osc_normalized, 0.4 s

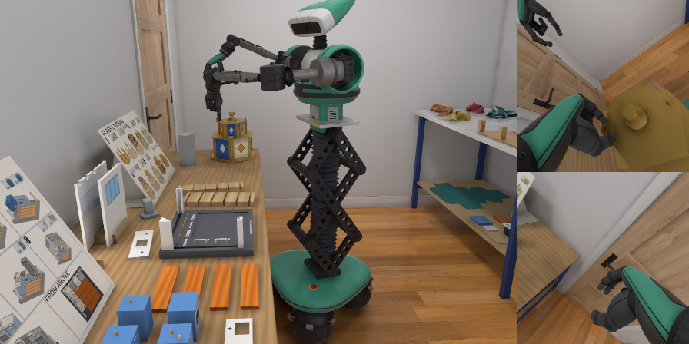R 399 -452 340, 1 0 -100, 99 -15 1, 38, tips 15 20 124, 24 73 126, 6 73 125, -9 40 66, -21 39 60. L 450 -142 193, 0 0 -100, 20 98 0, 12, tips 21 -27 124, 16 -64 125, 6 -45 62, -10 -43 56, -22 -42 51. Base. Camera 822 1744 513, -27 -92 -30, -96 29 -2

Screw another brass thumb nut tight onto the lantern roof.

[0.000, 0.000, 0.000, 0.000, 0.000, 0.000, 0.21, 0.000, 0.000, 0.000, 0.000, 0.000, 0.000, 0.000, 0.000, 0.000, 0.000, 0.000, 0.000, 0.000, 0.000, 0.000, 0.000, 0.000, 0.000, 0.000, 0.000, 0.000, 0.61, -0.025, 0.034, 0.001, -0.007, -0.029, 0.000, 0.000, 0.014, 0.049, 0.002, 0.015, 0.037, -0.001, 0.007, 0.028, 0.000, 0.000, 0.000]
